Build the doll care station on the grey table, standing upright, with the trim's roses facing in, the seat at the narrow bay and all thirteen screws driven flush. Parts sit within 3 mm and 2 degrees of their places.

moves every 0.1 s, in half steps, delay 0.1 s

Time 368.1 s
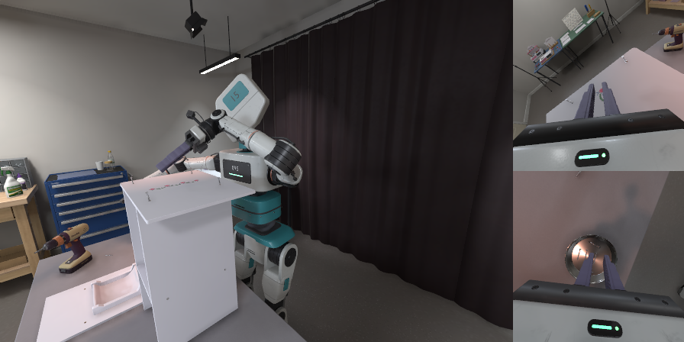C512 R308656567497600501431497572024e376559589 L418533420430556456471535589018e516524402

hold
R500500500
hold
hold
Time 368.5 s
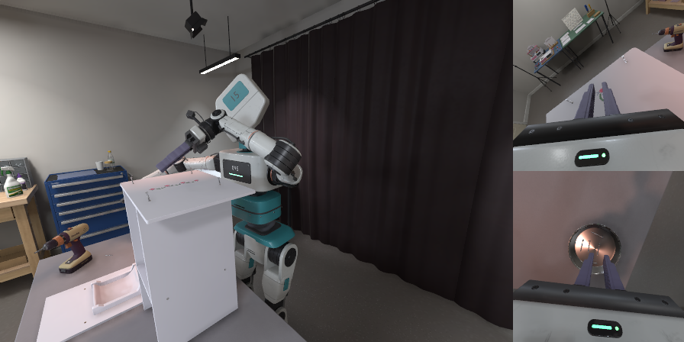C512 R312655570504600504434500575024e376559588 L418533420430556456471535589018e516524402

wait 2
R499520498500504500500
R499538496500506500500
R499542496
R497536499501502502500
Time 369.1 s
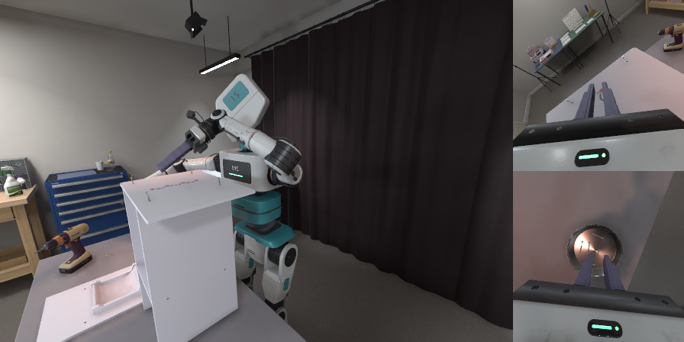C512 R312660569504600504436500577024e374562585 L418533420430556456471535589018e516524402

R498530501
R500528500
R500528500
R500526500
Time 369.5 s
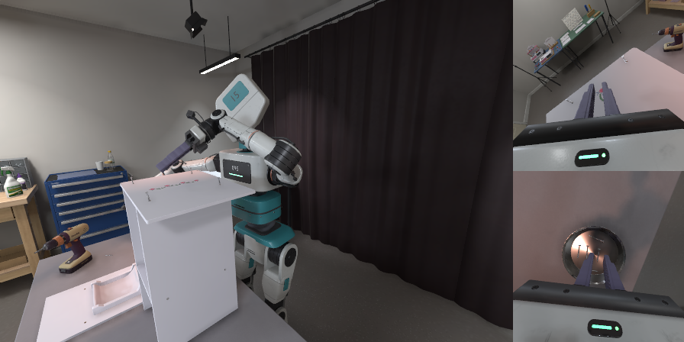C512 R312667569504600504436499577024e374566582 L418533420430556456471535589018e516524402

R500520500
R499514503
hold
R499504498
